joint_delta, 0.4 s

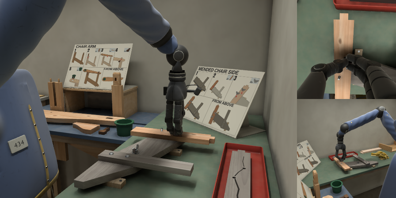R joints 137 5 -116 102 -58 41 -67, 652 147 880, 0 0 -100, -25 -97 -1, 0, tips 0 -6 173, 15 9 177, -15 12 178. Torso joints 352. Base. Camera 676 -729 1175, -14 97 -21, 99 14 -1

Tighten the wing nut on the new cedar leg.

R464509544492435480861500t500516491i500485493m500481491 B500500500
